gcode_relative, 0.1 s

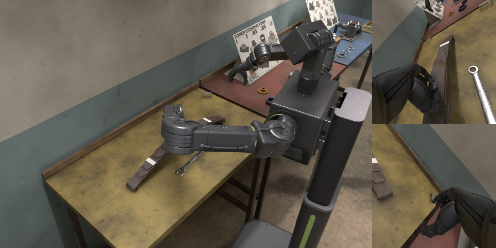R 432 -327 162, 0 0 -100, 99 10 0, 58, tips 12 4 105, 18 75 105, 4 74 105, -10 75 102, -23 76 91. L 495 107 101, 0 2 -100, -42 91 2, 13, tips 15 -21 90, 14 -56 91, 5 -36 54, -8 -33 49, -18 -34 44. Base. Camera -122 1064 1038, 42 -67 -61, -85 -53 1

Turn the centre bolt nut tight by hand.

T1 G91 G1 X0.0 Y0.0 Z0.0 A0.0 B0.0 C0.0 S57.9
T2 G91 G1 X0.0 Y0.0 Z0.0 A0.3 B0.2 C9.4 S13.4
